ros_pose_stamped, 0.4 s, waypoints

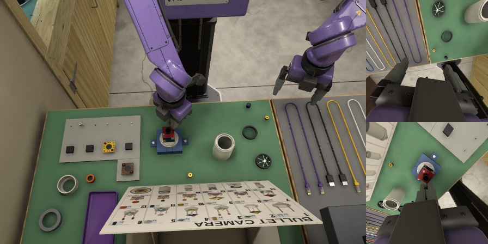R 475 -93 117, 0 -1 -100, -71 -70 0, 8. L 440 252 174, 0 0 -100, -39 -92 0, 94. Base. Camera 833 -86 796, -46 3 -89, 6 100 0
right_pose: {position: {x: 0.4752, y: -0.0929, z: 0.1165}, orientation: {x: 0.923, y: -0.384, z: 0.002, w: 0.003}}
right_gripper: {position: 0.0078}
left_pose: {position: {x: 0.4402, y: 0.2525, z: 0.1742}, orientation: {x: -0.981, y: 0.197, z: -0.001, w: 0.002}}
left_gripper: {position: 0.0940}
base: {forward: 0.0000, left: 0.0000, turn_left: 0.000}

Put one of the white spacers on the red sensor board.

right_pose: {position: {x: 0.4762, y: -0.0935, z: 0.1106}, orientation: {x: 0.923, y: -0.384, z: 0.002, w: 0.003}}
right_gripper: {position: 0.0052}
left_pose: {position: {x: 0.4403, y: 0.2524, z: 0.1742}, orientation: {x: -0.980, y: 0.197, z: -0.001, w: 0.002}}
